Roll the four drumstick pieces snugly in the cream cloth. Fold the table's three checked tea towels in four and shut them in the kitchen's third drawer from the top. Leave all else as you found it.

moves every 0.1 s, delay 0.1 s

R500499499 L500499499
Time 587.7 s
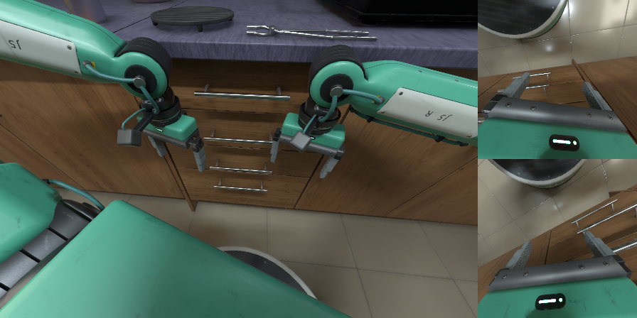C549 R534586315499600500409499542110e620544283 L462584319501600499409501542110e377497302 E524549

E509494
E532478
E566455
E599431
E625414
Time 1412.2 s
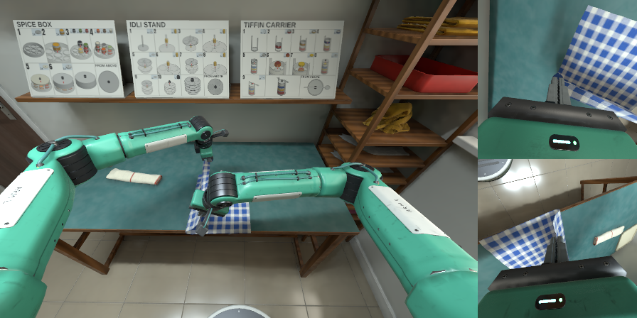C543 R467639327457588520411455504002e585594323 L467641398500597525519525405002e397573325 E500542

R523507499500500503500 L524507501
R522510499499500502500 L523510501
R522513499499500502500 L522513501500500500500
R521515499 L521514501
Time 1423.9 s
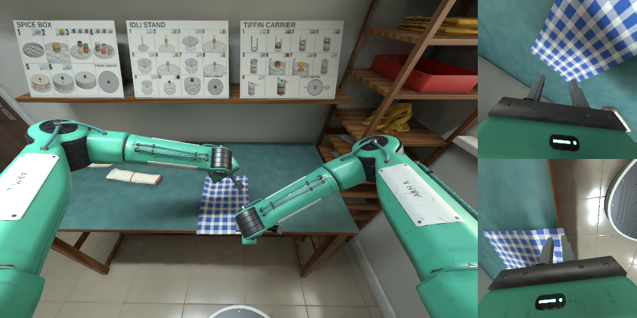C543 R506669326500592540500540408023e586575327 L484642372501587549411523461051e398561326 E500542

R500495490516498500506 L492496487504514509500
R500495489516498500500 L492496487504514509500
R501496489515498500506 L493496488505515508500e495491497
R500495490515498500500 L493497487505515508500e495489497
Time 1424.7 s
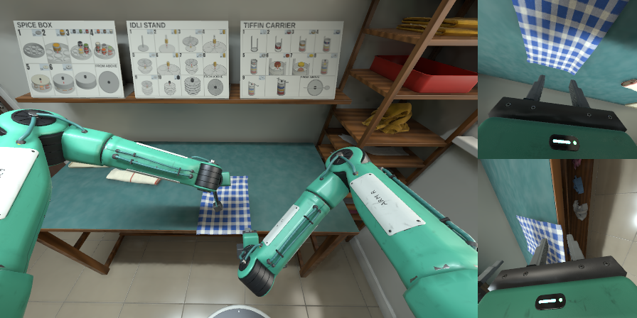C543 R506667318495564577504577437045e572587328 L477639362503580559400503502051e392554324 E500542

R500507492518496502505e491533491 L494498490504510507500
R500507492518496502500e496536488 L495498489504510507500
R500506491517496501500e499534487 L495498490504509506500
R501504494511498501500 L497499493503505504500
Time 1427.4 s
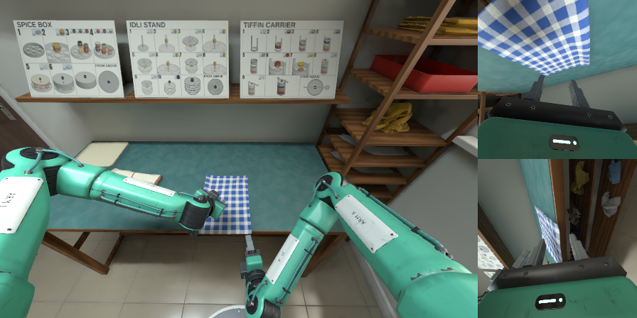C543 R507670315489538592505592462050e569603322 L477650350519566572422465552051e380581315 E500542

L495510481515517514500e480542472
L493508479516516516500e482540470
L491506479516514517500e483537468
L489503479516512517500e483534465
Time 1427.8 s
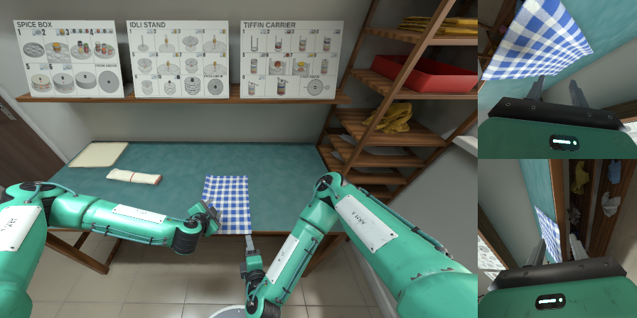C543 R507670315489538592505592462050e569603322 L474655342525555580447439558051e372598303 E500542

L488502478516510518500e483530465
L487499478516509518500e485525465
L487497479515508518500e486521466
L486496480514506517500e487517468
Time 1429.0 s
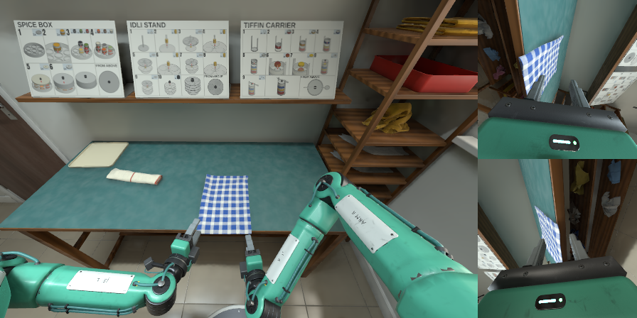C543 R507670315489538592505592462050e570603323 L461652323522528593506404527051e359614273 E500542

L501499499
hold
hold
R501502500502500501500 L500510496
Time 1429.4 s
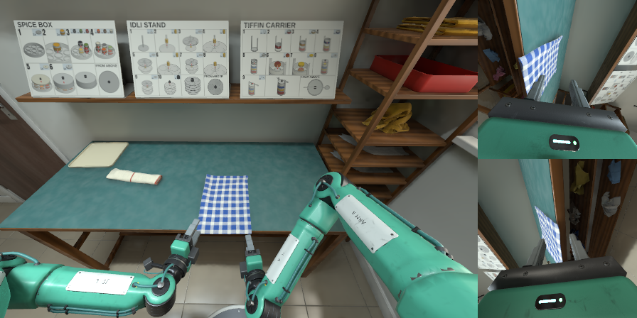C543 R507670315489538592505592462050e569603323 L461652323522527594506404527051e359614273 E500542

R500505501505501501500e501512494 L499523492501500500500
R500507502508502501500e503519491 L498531489502500500500
R501507502508502501500e503519490 L498532488503500499500
R501506505506501501500e504513492 L499529494
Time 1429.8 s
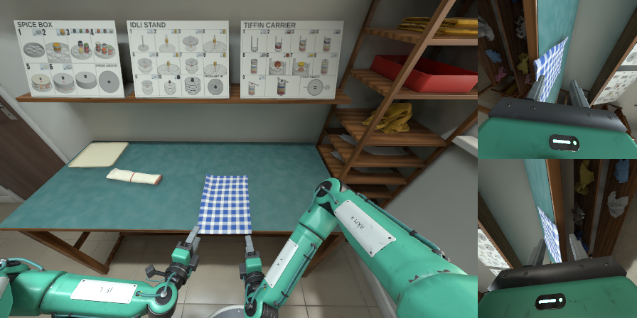C543 R507673316491530595503596471050e570609319 L460664319522525594505403524051e361619270 E500542

R501505509505501501500e506508495 L500524502501500500500
R501505511504500500500e507506496 L500522507501500501500
R501505511503500500500e508505496 L500521508
R501503508502500500500e506503497 L501514505501500500500
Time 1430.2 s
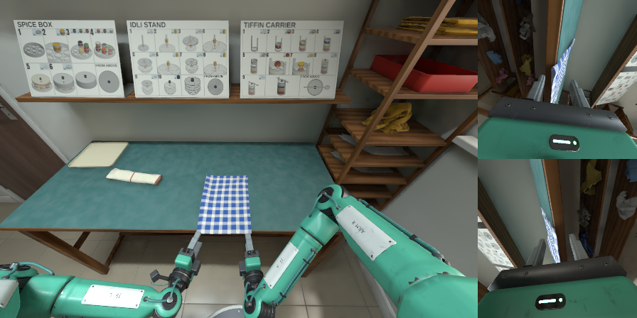C543 R507675321491524597502597476050e573612317 L460674322522523595506403522051e364622270 E500542

L501505501
hold
L500499499
hold
R500501505e507501498 L501500506
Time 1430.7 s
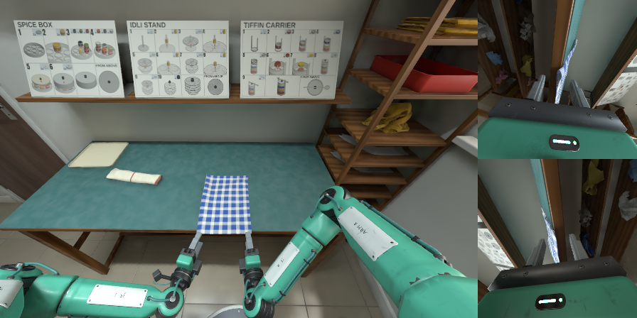C543 R507676321491523597503597477050e573613317 L460676322522522595505403522051e364623271 E500542

R500501512500500500503e515503495 L501500513
R501502517e519504494 L501501518
R501501517500500500496e519505494 L501501518
R501499511e516504494 L500499511
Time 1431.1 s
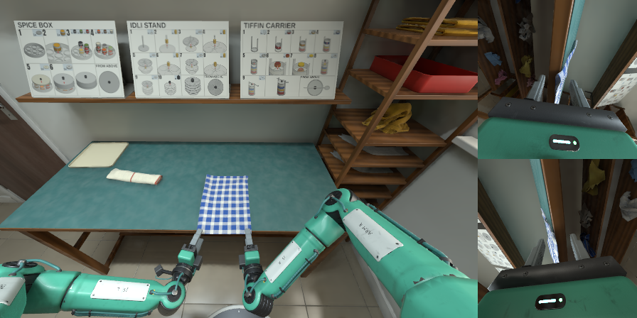C543 R507677327492523597503597477053e580615315 L460677328522522595505403522051e365622273 E500542

R501495503501499501493e512503495 L500495503500500500495
R501493499e510503495 L501493498
R500492499500500500493e509503496 L501492498500500500491
R500493498e508503496 L500492499
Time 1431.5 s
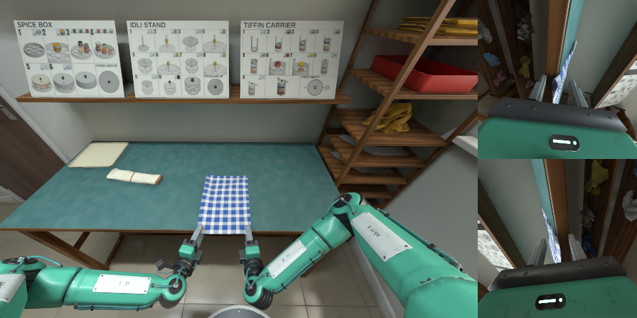C543 R507675329491523597502597477040e584616312 L460675330522523595505403522039e365621274 E500542

R501492498500500500493e508502496 L500492498500500500493
R500492497e508503495 L501492497
R501493498501500500493e508504495 L501493497500500500493
R501497498e507506494
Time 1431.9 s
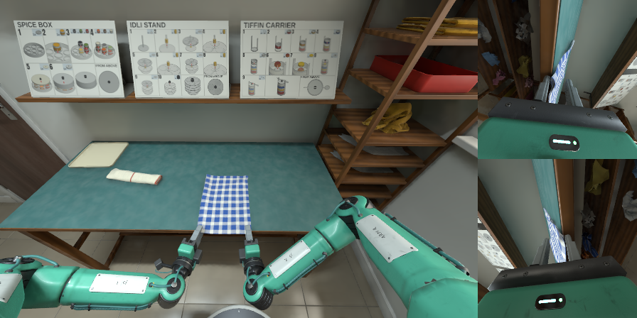C543 R507672328491523597503597477025e587618310 L460672329522523595505403522025e364620274 E500542

R500501498501500500493e506507493 L501501499500500500493
R500503498e506508492 L501503498
R501504498500500501494e506508492 L501504498500500500494
R501503498e506507492 L500503498
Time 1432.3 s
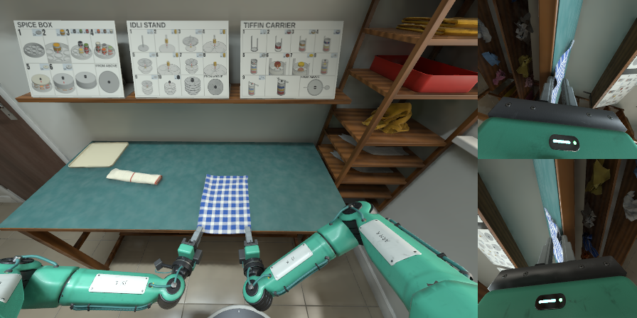C543 R507672328491522597503597478012e590621307 L460672329522523595505403522012e364620273 E500542

R500502499500500500496e506506492 L500502499500500500496
R500501499e506506492 L500501499
R501502498500500500495e506507492 L501501499500500501495
R501501499e506506493 L501501499
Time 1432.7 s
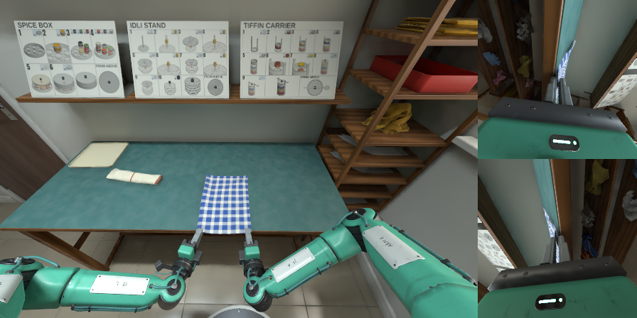C543 R507674328491523597502597477003e592624303 L460674329522523595505403522003e364621273 E500542

R501501499e506506493 L501501499
Re504504495
R500500499 L500500499
hold
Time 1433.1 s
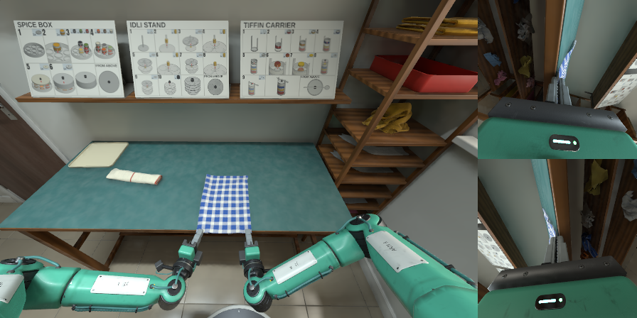C543 R507674328492523597502597477003e593626301 L460674329522523595506403522003e364621273 E500542

hold
R500491500493500500500 L501490500494500500500
R500482501486500500500 L501481501487500500500
R501476501484500500500 L501477501483500500500
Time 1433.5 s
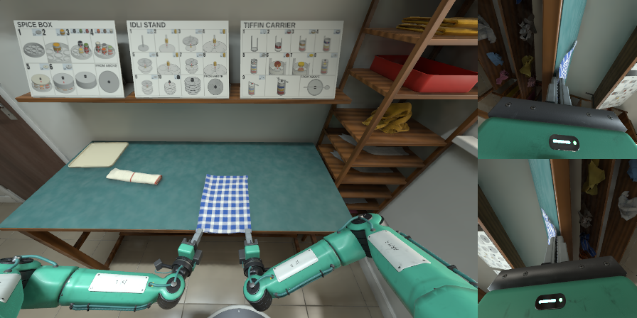C543 R507671328492532594502595468003e596623302 L460671329521532592506405531003e362618274 E500542

R501477500484500500500 L501477501483500500500
R500477501484500500500e511481510 L501477501484500500500
R501476501484500500500e509479511 L501476501484500500500
R501474500484500501500 L501475501484500500500
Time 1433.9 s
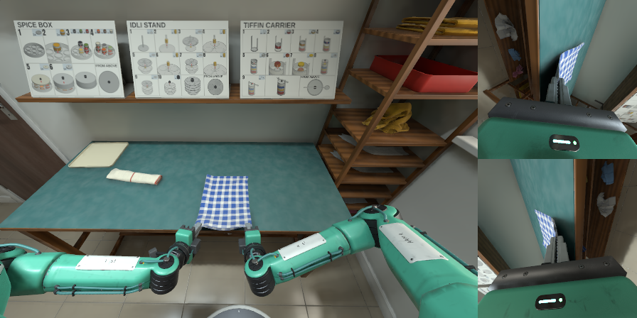C543 R507661329491553584502585447003e600616306 L460661330521553582506415553003e358609278 E500542

R502472500484500501500 L502472501484500500500e496475518
R502471500484500500500 L503471500484500500500e498474519
R502470500485500500500 L503470500484500500500e499474519
R502471500485500500500 L502471500484500500500e500475517
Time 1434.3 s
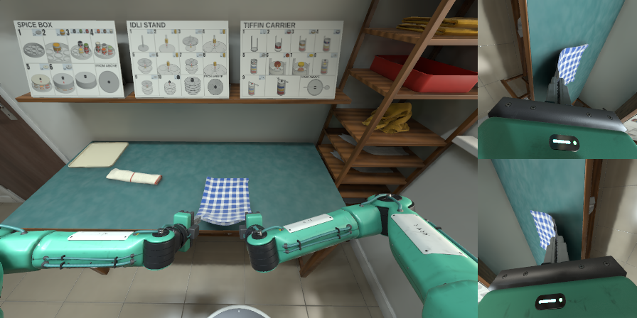C543 R507649329490571570502570429003e604608309 L460650330521570568506430571003e357599285 E500542

R503471500485500500500 L502471500485500500500e501475517
R502470500484500500500 L503471499485500500500
R502470499484501500500 L504470499484500500500
R505466497484501500500 L505466496484500500500
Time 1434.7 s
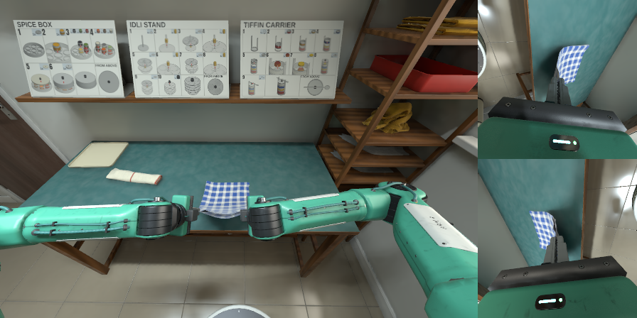C543 R508637330490585552501552415003e605599313 L461637330521584550507447585003e358588292 E500542

R508462493484500500500 L508462493484499500500
R509459490484500500500 L509460491484499500500
R509459490484500500500e505473507 L510459490483500500500
R509459491484500500500e508463507 L510459490483500500500
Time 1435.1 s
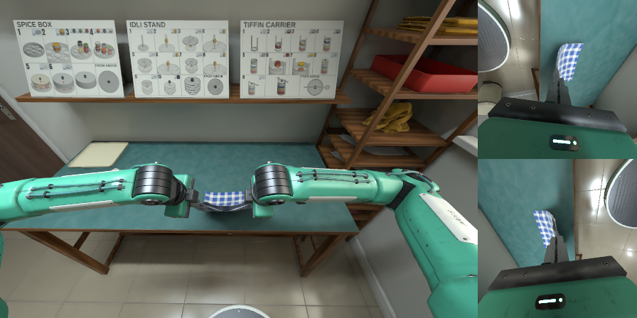C543 R511620327490595531501531405003e607589316 L464621328520593530506468595003e362578300 E500542

R509460491485500500500e509464505 L510460490485500500500
R509466491489500500500e508473502 L510466491489500500500
R510473491494500500500e508475500 L510472491494501500500
R510476491496500500500e511471498 L510475492496500500500e511486512
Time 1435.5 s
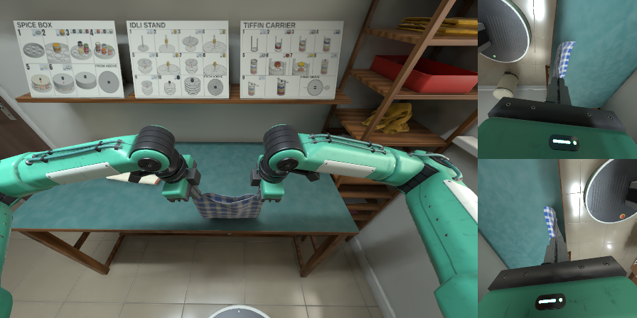C543 R515606323490598516501516401003e610576317 L468606324520597514507484598003e367570306 E500542

R510475491496500500500e511475497 L510476491497500500500
R510475492497500500500e507482497 L510475492497500500500
R509479493497500500500e508481496 L509478492497500500500
R506489495e507484496 L506490495
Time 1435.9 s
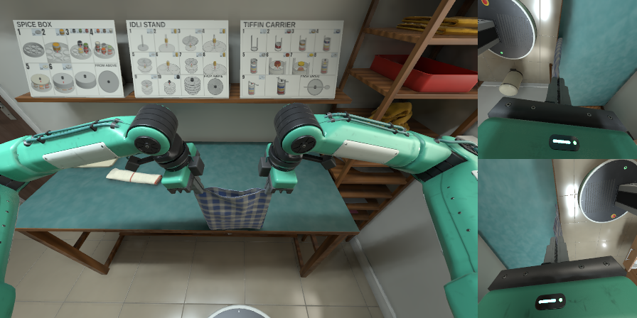C543 R519596320490599511501511401003e614565315 L472596321520597510507488599003e371564311 E500542

R503501497e507490496 L504502497499500500500
R502509498 L502510498
R502509498 L501509499
R501506498 L501506498
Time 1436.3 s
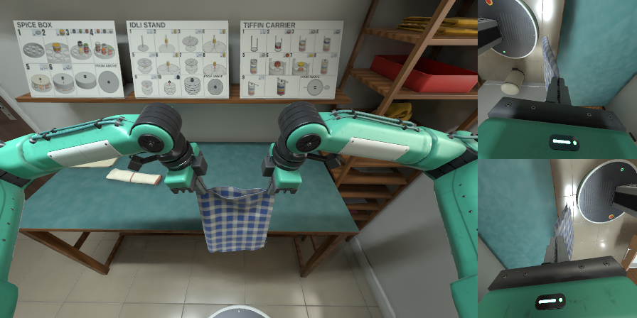C543 R520599320490599510501511401003e616564314 L473599321520598509507489599003e372566311 E500542

hold
hold
hold
hold
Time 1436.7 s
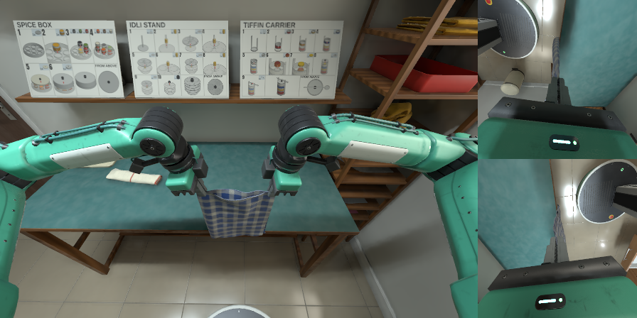C543 R520599320490599511501511401003e616565314 L473599320520598509507489599003e372566312 E500542

hold
hold
hold
hold
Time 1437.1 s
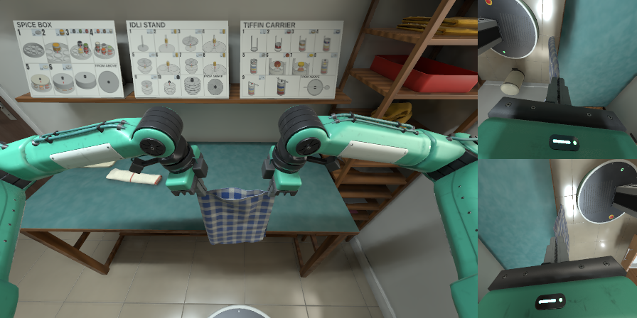C543 R520599320490599511501511401003e616565314 L473599320520598509507489599003e372566311 E500542

hold
hold
hold
hold
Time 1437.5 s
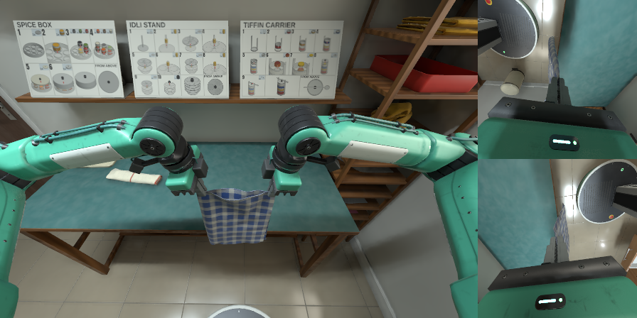C543 R520599320490599511501511401003e616565314 L473599320520598509507489599003e372566311 E500542

hold
hold
hold
hold
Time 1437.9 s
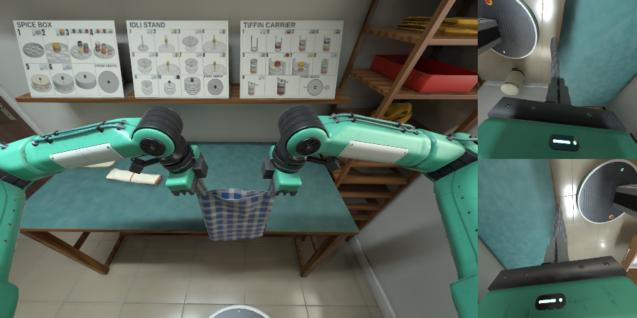C543 R520599320490599511501511401003e616565314 L473599320520598509507489599003e372566311 E500542

hold
hold
hold
hold
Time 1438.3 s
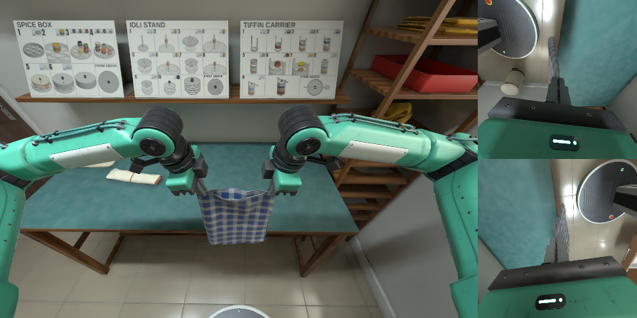C543 R520599320490599511501511401003e616565314 L473599320520598509507489599003e372566311 E500542

hold
hold
hold
hold
